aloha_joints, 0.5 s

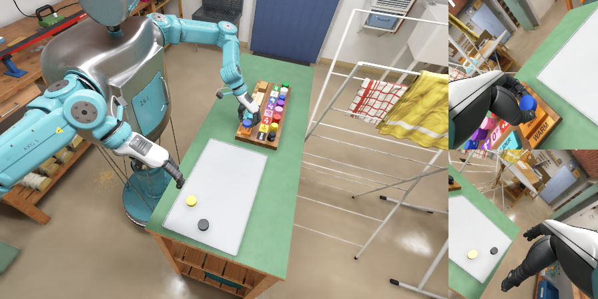R joints 110 89 -71 140 86 -87 51, 369 -330 308, 0 0 -100, 100 0 0, 96, tips 15 -12 123, 21 106 124, 4 106 125. L joints 82 45 -87 118 42 -71 68, 500 142 106, 0 0 -100, -98 19 0, 31, tips 15 -23 124, 24 -69 125, 6 -69 125. Torso joints 302. Base. Camera 602 -576 797, -17 60 -78, 95 32 4
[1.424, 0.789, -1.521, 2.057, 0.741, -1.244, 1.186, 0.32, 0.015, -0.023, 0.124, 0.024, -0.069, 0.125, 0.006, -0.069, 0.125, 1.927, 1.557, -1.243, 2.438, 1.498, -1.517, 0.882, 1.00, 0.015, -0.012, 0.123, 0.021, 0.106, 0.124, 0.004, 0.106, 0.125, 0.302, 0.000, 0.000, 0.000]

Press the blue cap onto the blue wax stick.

[1.447, 1.031, -1.511, 1.854, 0.955, -0.957, 0.805, 0.16, 0.019, -0.059, 0.111, 0.021, -0.050, 0.119, 0.006, -0.053, 0.118, 1.927, 1.557, -1.243, 2.439, 1.497, -1.517, 0.883, 1.00, 0.015, -0.012, 0.123, 0.021, 0.106, 0.124, 0.004, 0.106, 0.125, 0.302, 0.000, 0.000, 0.000]
